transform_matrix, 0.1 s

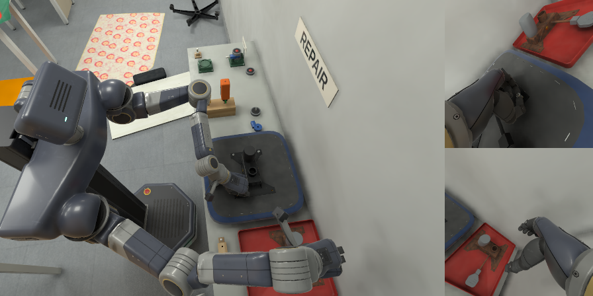R 677 -319 360, 0 1 -100, 98 21 0, 88, tips 15 -5 124, 20 98 126, 4 98 125, -13 99 122, -28 99 105. L 518 -55 65, 5 -1 -100, -97 24 -6, 1, tips 18 -34 106, 19 -56 108, 6 -44 70, -10 -41 62, -22 -40 56. Base. Camera 460 -374 1039, 0 49 -87, 100 -3 -2
right matrix: -0.209 0.978 -0.004 0.677 0.978 0.209 0.006 -0.319 0.007 -0.002 -1.000 0.360; gripper: 0.088; thumb: 0.015 -0.005 0.124; index: 0.020 0.098 0.126; middle: 0.004 0.098 0.125; ring: -0.013 0.099 0.122; little: -0.028 0.099 0.105
left matrix: -0.239 -0.970 0.054 0.518 -0.971 0.238 -0.012 -0.055 -0.002 -0.056 -0.998 0.065; gripper: 0.001; thumb: 0.018 -0.034 0.106; index: 0.019 -0.056 0.108; middle: 0.006 -0.044 0.070; ring: -0.010 -0.041 0.062; little: -0.022 -0.040 0.056
base: 0.000 0.000 0.000

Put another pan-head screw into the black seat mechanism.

right matrix: -0.209 0.978 -0.004 0.677 0.978 0.209 0.005 -0.319 0.006 -0.003 -1.000 0.360; middle: 0.004 0.098 0.126; little: -0.028 0.099 0.106
left matrix: -0.239 -0.970 0.054 0.517 -0.971 0.239 -0.011 -0.055 -0.002 -0.055 -0.998 0.060; gripper: 0.000; thumb: 0.018 -0.036 0.106; index: 0.019 -0.054 0.107; ring: -0.010 -0.041 0.061; little: -0.021 -0.040 0.056
